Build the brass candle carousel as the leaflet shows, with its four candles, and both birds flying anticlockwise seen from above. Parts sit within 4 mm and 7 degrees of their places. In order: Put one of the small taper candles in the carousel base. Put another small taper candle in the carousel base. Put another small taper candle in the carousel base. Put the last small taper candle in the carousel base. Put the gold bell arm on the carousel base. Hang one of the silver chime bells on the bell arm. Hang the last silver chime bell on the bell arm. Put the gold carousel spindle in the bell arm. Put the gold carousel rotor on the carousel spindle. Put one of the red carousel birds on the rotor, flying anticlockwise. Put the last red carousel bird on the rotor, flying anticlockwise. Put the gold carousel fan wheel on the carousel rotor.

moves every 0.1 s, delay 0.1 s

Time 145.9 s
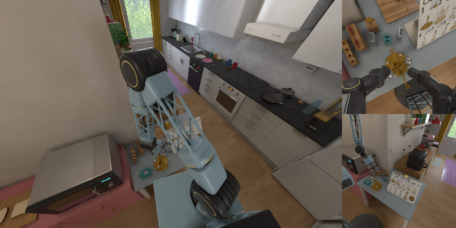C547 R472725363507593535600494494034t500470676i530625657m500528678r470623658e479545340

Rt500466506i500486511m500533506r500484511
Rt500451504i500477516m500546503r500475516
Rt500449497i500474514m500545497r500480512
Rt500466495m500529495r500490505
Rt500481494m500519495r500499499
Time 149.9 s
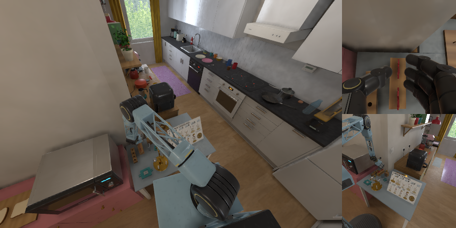C547 R411775409487588546592494539025t500474675i530522677m500522678r470522677e453606358

R501508502t500503500i500496500m500496500r500496500
R501514503t500504500r500495500
R501518502500501500500t500504500m500497500
R501519501t500504500i500498500
R500516500i500498500m500498500
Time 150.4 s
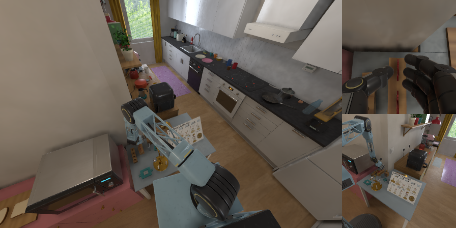C547 R411781410487588545592494538018t500477675i530519678m500519678r470518678e453611359

R500512500t500499500i500501500m500499500
R501508500t500499500i500500501
R501504500t500501500i500500501
Ri500499500
hold
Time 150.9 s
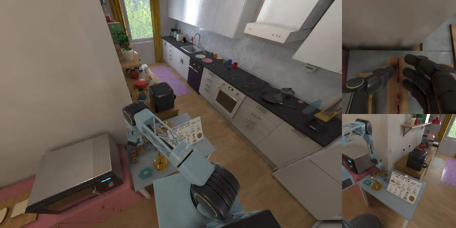C547 R411786410487588546592494538016t500479675i530518679m500518678r470518678e453616359

hold
Rt500501500i500497500m500498500r500497500
Rt500504500i500495500m500495500r500495500
Ri500495500r500495500
Rt500504501i500495500m500495500r500495500
Rt500504501i500495500m500495500r500495500
Rt500504500i500495500m500495500r500495500
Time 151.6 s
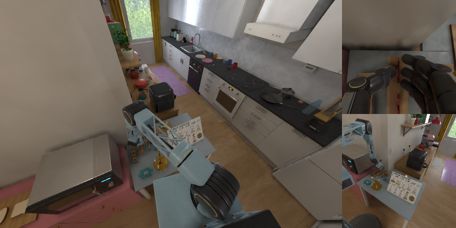C547 R411786410487588546592494538007t500483676i530513678m500513678r470513678e453616360

Rt500505500i500495500m500495500r500495500
Rt500501500i500499500m500499500r500499500
Rt500505498i500498499m500497499r500498499
Rt500509496i500497498m500495497r500497498
Rt500512494i500495497m500493496r500495497
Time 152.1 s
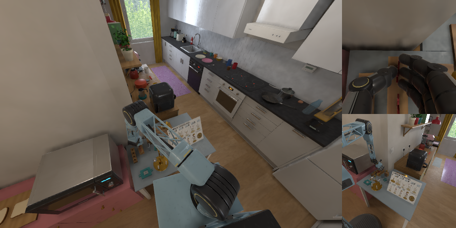C547 R411786410487588546592494538001t500486676i530508678m500510679r470509678e453616360

Rt500510495
Rt500510496i500497499m500491497r500495498
hold
hold
Ri500506502r500505501
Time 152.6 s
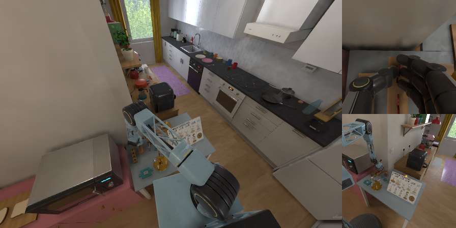C547 R411786410487588546592494538000t500488675i530503676m500510678r470507677e453616359

Ri500503500r500503500
Ri500504501r500507502
Ri500507503m500490496r500508503
hold
Ri500507503r500508502
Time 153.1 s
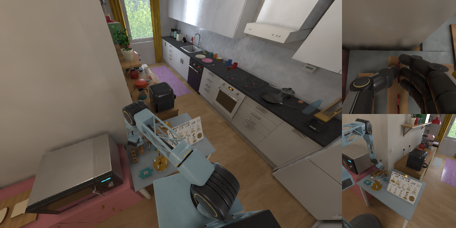C547 R411786410487588546592494538000t500489675i530509678m500511679r470515680e453616359

Ri500508502r500508502
Ri500508502r500508502
Ri500508502r500508502
Ri500508502r500508502
Ri500508502r500508502
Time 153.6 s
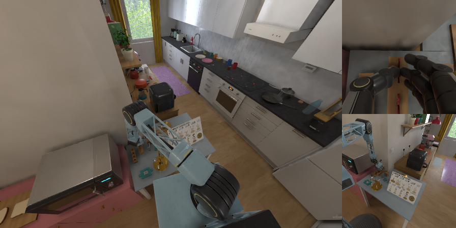C547 R411786410487588546592494538000t500489675i530520681m500511679r470524682e453616359

Ri500508502r500508501
hold
R500496500
R500490500
R500481500
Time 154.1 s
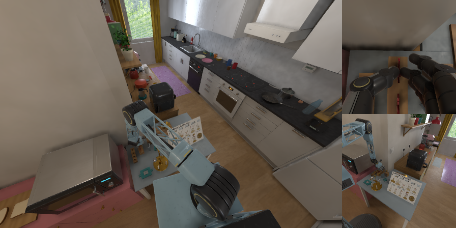C547 R411785410487588546592494538000t500489675i530529684m500511679r470533683e453616359

R500472499
R500462499500497500500
R501454500500493500500
R505451499500488500500
R508453497500484499500
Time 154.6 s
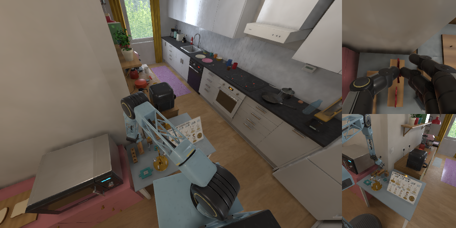C547 R411768410484588545590494544000t500489675i530529684m500511679r470533683e456601359

R513458495500481499500
R515464494499480500500
R519469492499480500500
R523474490499480500500
R525479488499480500500
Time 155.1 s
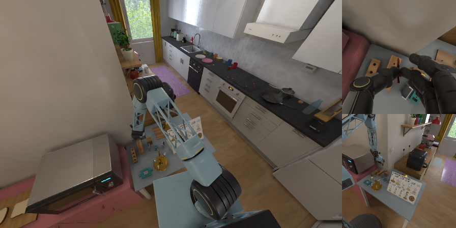C547 R418749406471588538571493570000t500489675i530529684m500511679r470533683e473581365

R527484487499480501500
R528488487499480501500
R529490487499480500500
R528491487499480500500
R528491486499480500500
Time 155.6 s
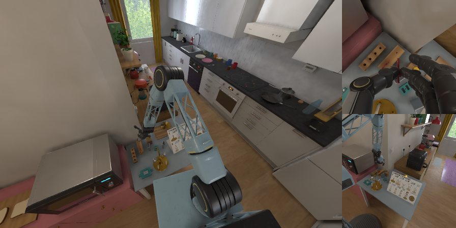C547 R431741399461588526543493590000t500489675i530529684m500511679r470533683e497573375

R528491487499480501500
R529491487499480501500
R529491487499480501500
R529491486499479500500
R530490485499479500500
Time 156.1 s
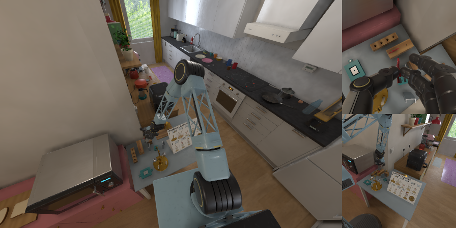C547 R445736392454588510510493599000t500489675i530529684m500511679r470533683e522570382

R532490484499480500500
R533490484499481501500
R532490484499482500500
R530492485499484500500
R526495486499487500500
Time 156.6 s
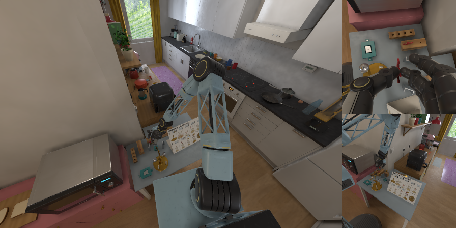C547 R460731383453588495476493597000t500489675i530529684m500511679r470533683e546569383

R521500489499490500500
R514502494499493500500
R508504496
hold
hold
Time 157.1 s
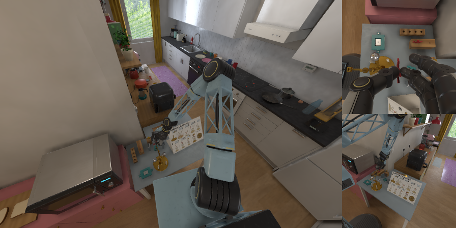C547 R469731379454588488464494593000t500489675i530529684m500511679r470533683e558570382

hold
R500500500501500501500
R500500499503500501500
R501501498504501502500
R501501498504501502500
R501502499504502502500
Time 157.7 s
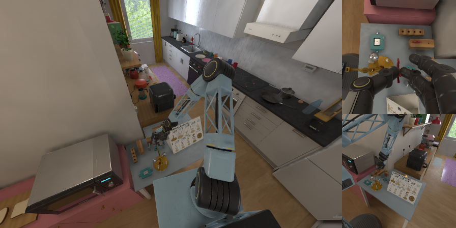C547 R469731379453588491464491593000t500489675i530529684m500511679r470533683e558570382

R501502499504502502500
R500503498503501502500
R500504499502500501500
R500505500
R500506500
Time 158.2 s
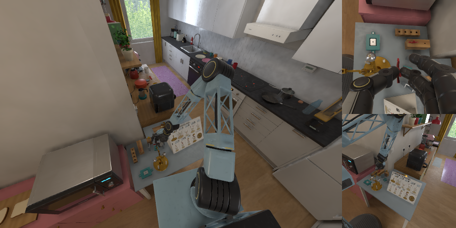C547 R469733378450587497467484593000t500489675i530529684m500511679r470533683e557570383

R500506500
R500505500
R500505500
R500506500
R500506500
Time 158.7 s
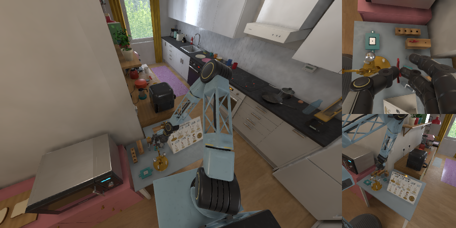C547 R469735378450587497467484593000t500489675i530529684m500511679r470533683e556573384

R500505500
R500505500
R500506500
R500506499
R500505499
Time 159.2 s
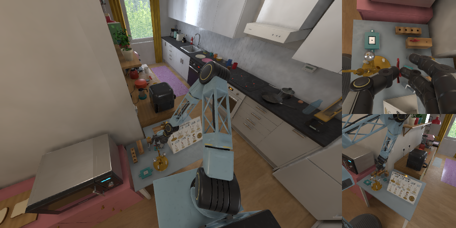C547 R469738379450587497467484593000t500489675i530529684m500511679r470533683e555575385

R500505499
R500506500
R500506500
R500505500
R500505500
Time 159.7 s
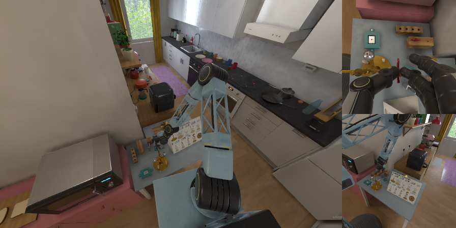C547 R469741378450587497467484593000t500489675i530529684m500511679r470533683e554578387

R500506500
R500506500
R501506500
R501505500
R500505500
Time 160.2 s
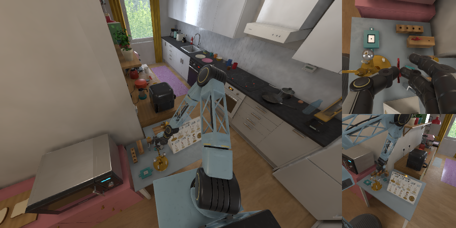C547 R469744378450587497467484593000t500489675i530529684m500511679r470533683e553580388

R500499500
hold
hold
hold
hold
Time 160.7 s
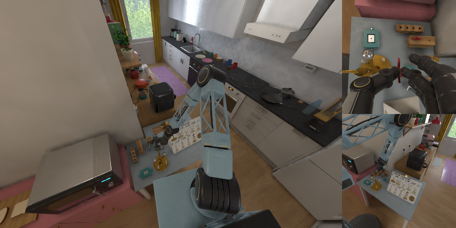C547 R469744378450587497467484593000t500490675i530529684m500512679r470533683e553581388

hold
R500495500
R500490500
R500491500
hold
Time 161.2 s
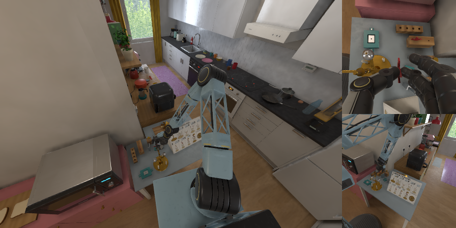C547 R469743378450587497467484593000t500490675i530529684m500512679r470533683e554579387

hold
hold
R500500500500500499500
R499500499501501498500
R499500499501501497500
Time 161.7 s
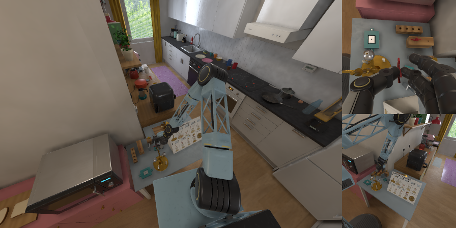C547 R469742378451587497467484593000t500490675i530529684m500512679r470533683e553578387

R498500499502501496500
R499501499
R499503499501500498500
R500504500
R501505500
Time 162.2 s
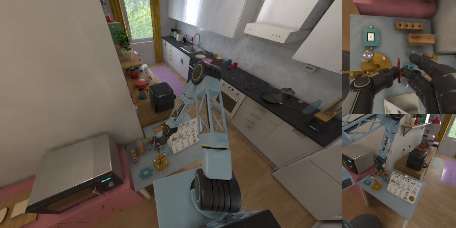C547 R469742378455589499467484593000t500490675i530529684m500512679r470533683e544574386

R501505500
R500505500
R500505500
R500506500
R500505500
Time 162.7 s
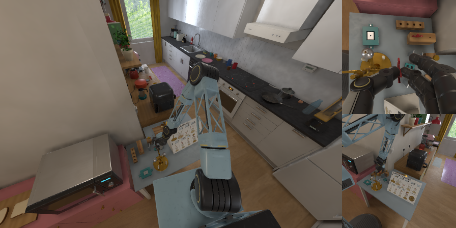C547 R469745378455589499467484593000t500490675i530529684m500512679r470533683e542576387

R500505500
R500504500
hold
hold
hold
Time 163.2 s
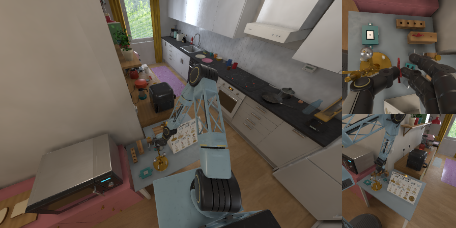C547 R469747378455589499467484593000t500490675i530529684m500512679r470533683e542578388

Rt500504499i500504501m500494498r500504501
Rt500500501i500501500m500499500r500501500
Rt500499500m500501500
hold
Rt500499499i500501499m500501499r500501499
Rt500498499
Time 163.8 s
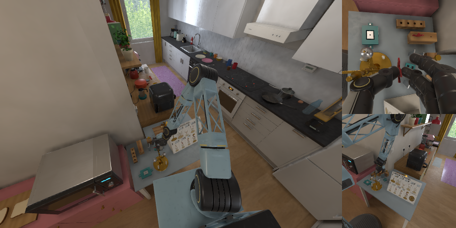C547 R469747378455589499467484593002t500489675i530530684m500514680r470534684e542578388

Rt500494500i500504499m500505499r500504499
Rt500488500i500500497m500509499r500500497
Rt500488501i500496497r500496497
Ri500493497m500505500r500492497
Ri500494498r500492498
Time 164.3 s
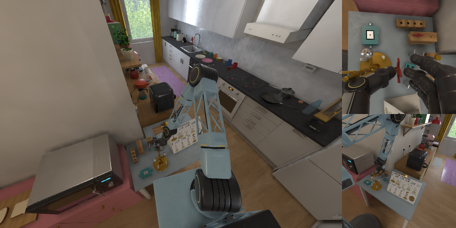C547 R469747378455589499467484593018t500480675i530530681m500521678r470534681e542578388

Ri500495499r500493499
R500499500i500497499r500494499
Ri500498499r500495499
R500496500
R500492500
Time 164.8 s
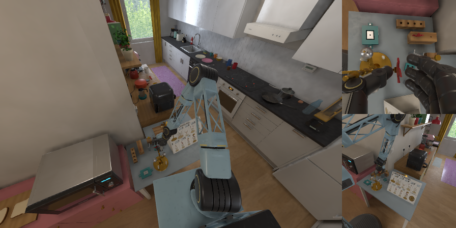C547 R469747378455589499467484593024t500475676i530523678m500523678r470524678e542578387

R500484500
R499476500
R494477508499504500500
R484488520499510500500
R476500529499515500500
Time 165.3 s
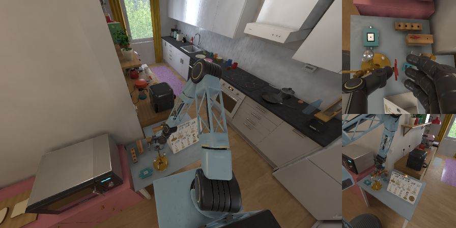C547 R468739379455589500469484594024t500475676i530523678m500523678r470523678e543571384

R474507529499517500500
R478508523499516501500
R484507516499513501500
R490505511500509500500
hold
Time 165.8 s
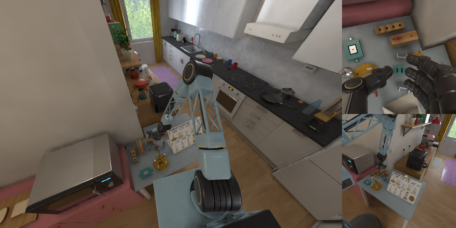C547 R457741392456589509494486599024t500475676i530523678m500523678r470523678e532573384

R497500501501502500500
hold
hold
R496499499500502500500t500499500m500501500r500501500
R490498499500504500500
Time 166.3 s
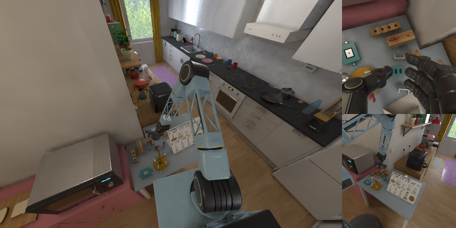C547 R455741393456589512498486599024t500475676i530523678m500523678r470523678e529573384

R483501499499508500500
R479505499499511500500
R474509499499515501500
R472511498500517501500
R472512498500519501500
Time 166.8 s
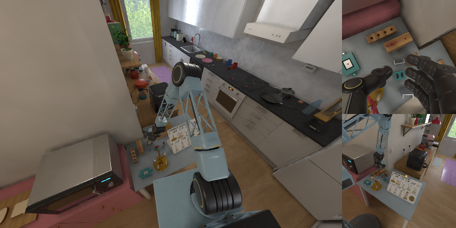C547 R447743393458589517513488598026t500474676i530523678m500524678r470524678e517573382

R473512498500519500500
R473512498499520501500
R475513498499520501500
R477514498500520501500
R478515499500520501500
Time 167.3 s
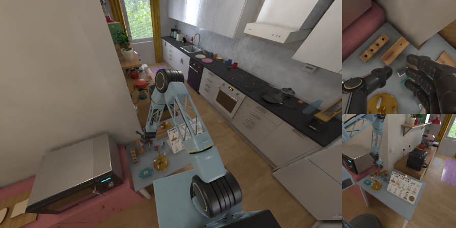C547 R434749392464589528546490588026t500474676i530523678m500524678r470524678e497579378

R479518498500520501500
R481520499500520501500
R483523498500520501500
R485525499500520501500e467526489
R488527499500519501500
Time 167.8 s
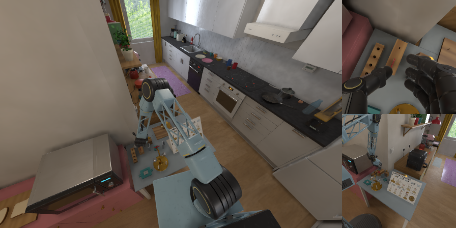C547 R424759392474588539574492567026t500474676i530523678m500524678r470524678e479589373

R491528499501518501500
R494526499501515501500
R496524499500512501500
R498518500500509500500
R499514499500506500500
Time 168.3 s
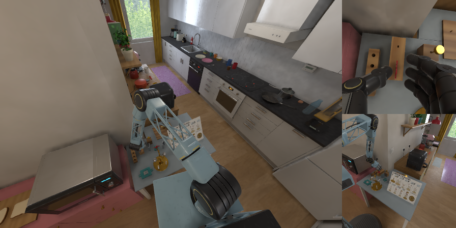C547 R420772392485588545590494544026t500474676i530523678m500524678r470524678e469603370

R500507499
hold
hold
hold
hold
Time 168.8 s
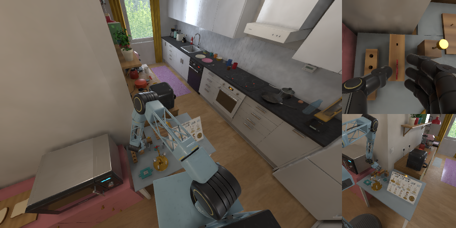C547 R419776392487588545592494539026t500474676i530523678m500524678r470524678e467607370

R499504500500501500500t500503500i500497500m500496500r500496500
R499509501t500504500i500495500m500494500r500495500
R499515500t500504500r500495500
R499518500t500501500i500499500m500499500r500499500
R500517499t500505499i500498499m500497499r500497499
R500514500t500502500i500499500m500499500r500499500
